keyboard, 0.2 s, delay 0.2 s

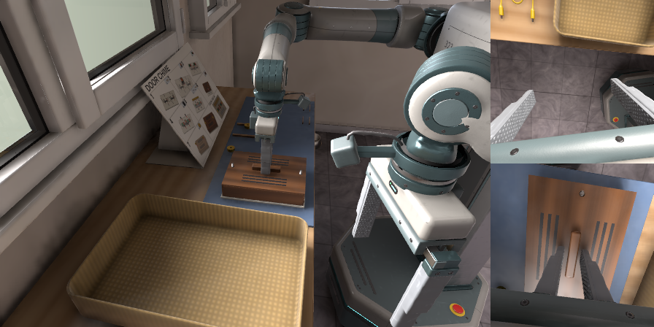R 57 525 690, 0 100 0, -18 0 -98, 27. L 185 377 258, 0 100 0, -6 0 100, 128. Base. Camera 1351, 0 60 80, 100 0 0

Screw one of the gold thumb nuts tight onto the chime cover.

R> a15 r10 w25
